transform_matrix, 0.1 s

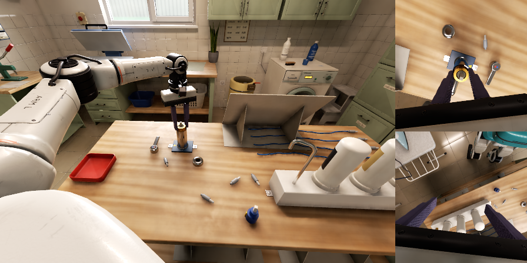R 418 -268 480, 0 0 -100, 0 100 0, 128. L 550 428 133, 0 1 -100, -86 51 1, 38. Head 35 38. Camera 140 50 531, 64 45 -62, 58 -82 0
right matrix: -1.000 0.001 0.002 0.418 0.001 1.000 0.001 -0.268 -0.002 0.001 -1.000 0.480; gripper: 0.128
left matrix: -0.506 -0.862 -0.003 0.550 -0.862 0.506 0.005 0.428 -0.003 0.005 -1.000 0.133; gripper: 0.038
head: 0.614 0.664

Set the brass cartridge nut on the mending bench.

right matrix: -1.000 0.001 0.001 0.418 0.001 1.000 0.001 -0.268 -0.001 0.001 -1.000 0.480
left matrix: -0.445 -0.896 0.002 0.550 -0.896 0.445 -0.002 0.427 0.001 -0.003 -1.000 0.135; gripper: 0.027
